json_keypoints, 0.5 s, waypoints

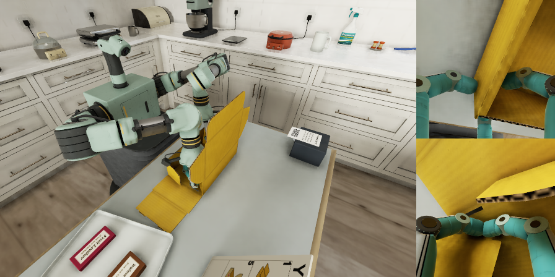R 565 -168 14, 24 -19 -95, -40 87 -28, 0, tips 0 -9 130, 4 0 130, -10 3 132. L 463 34 43, 13 -8 -99, 76 -63 15, 23, tips 0 27 134, 17 -9 130, -10 -7 124. Base. Camera 812 -484 555, -41 64 -64, 84 54 -1
{"right": {"points": [537.2, -145.1, 128.7, 569.5, -176.9, 17.1, 561.4, -159.4, 11.6], "thumb": [0.0, -9.3, 130.2], "index": [3.8, 0.4, 130.0], "middle": [-10.3, 3.2, 131.8]}, "left": {"points": [448.1, 43.1, 161.5, 479.9, 20.2, 46.0, 447.0, 47.5, 39.7], "thumb": [0.0, 26.7, 133.6], "index": [17.3, -9.2, 129.6], "middle": [-10.0, -7.4, 124.0]}, "base": [0.0, 0.0, 0.000]}

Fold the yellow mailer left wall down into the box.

{"right": {"points": [538.3, -147.8, 113.6, 571.7, -183.4, 3.0, 560.3, -158.9, -4.7], "thumb": [0.0, 5.7, 119.5], "index": [-12.3, -7.5, 111.6], "middle": [13.9, -7.8, 110.3]}, "left": {"points": [451.2, 43.3, 159.9, 474.8, 26.8, 42.5, 454.4, 45.5, 39.1], "thumb": [0.0, 27.4, 132.5], "index": [13.9, -8.4, 128.3], "middle": [-11.6, -6.6, 126.2]}, "base": [0.0, 0.2, 0.000]}
